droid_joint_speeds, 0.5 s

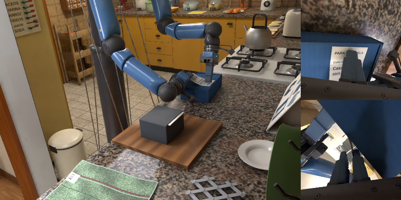R joints 7 4 63 -98 99 4, 403 -35 92, -7 99 -7, -46 -10 -88, 13. L joints -18 8 90 21 -86 -157, 482 1 76, 7 -41 -91, 6 -91 41, 0. Torso joints 841. Base. Camera 921 -1085 542, -52 74 -43, 83 55 -8

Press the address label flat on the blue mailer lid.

[0.00, -0.01, 0.02, 0.00, 0.00, 0.00, 0.86, -0.02, -0.07, 0.16, -0.01, -0.07, 0.05, 1.00, 0.000, 0.000, 0.000, 0.000]
